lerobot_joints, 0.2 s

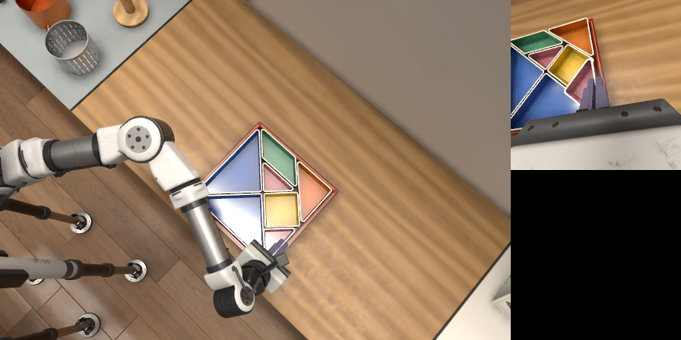R joints 36 102 103 83 116 98 -114, 531 -576 87, 69 -3 -72, -6 -100 -1, 2. Torso joints 523. Base. Camera 444 -572 1149, 18 15 -97, 64 -77 0
{"j1.pos": 36.0, "j2.pos": 101.9, "j3.pos": 102.7, "j4.pos": 83.4, "j5.pos": 116.0, "j6.pos": 97.8, "j7.pos": -114.5, "grip.pos": 2, "t1.pos": 523.0, "forward.pos": 0.0, "left.pos": 0.0, "turn_left.pos": 0.0}

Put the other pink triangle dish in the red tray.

{"j1.pos": 36.0, "j2.pos": 101.8, "j3.pos": 102.7, "j4.pos": 83.3, "j5.pos": 116.1, "j6.pos": 97.7, "j7.pos": -114.5, "grip.pos": 0, "t1.pos": 523.0, "forward.pos": 0.0, "left.pos": -0.2, "turn_left.pos": 0.0}
